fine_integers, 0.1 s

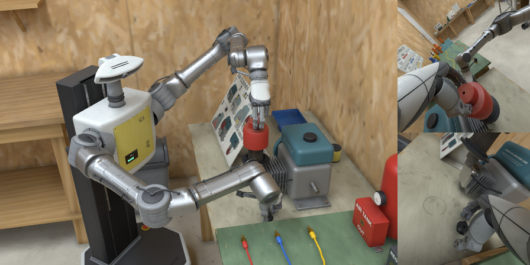R 694 13 18, 0 0 -100, -15 99 0, 59, tips 12 13 134, 26 88 135, 7 89 135, -11 44 71. L 582 147 311, 0 0 -100, -57 82 0, 45, tips 13 -18 134, 26 -80 135, 7 -79 135, -11 -45 61. Base. Camera 1143 -1070 1045, -48 72 -50, 85 53 -5
69440,1273,1823,-2352,31314,-45,5944,1242,1284,13369,2592,8806,13538,739,8889,13495,-1071,4363,7084,58215,14651,31078,9389,-29961,27,4528,1328,-1830,13402,2597,-8018,13543,687,-7938,13545,-1096,-4549,6071,0,0,0

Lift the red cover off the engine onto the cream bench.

69458,1255,1903,-2332,31299,-32,5996,1211,1244,13375,2588,8803,13535,735,8835,13495,-1075,4409,7019,58099,14192,35411,9452,-29928,18,3041,1425,-3719,13017,2468,-7073,13436,669,-7102,13331,-1093,-4538,6074,3,8,1
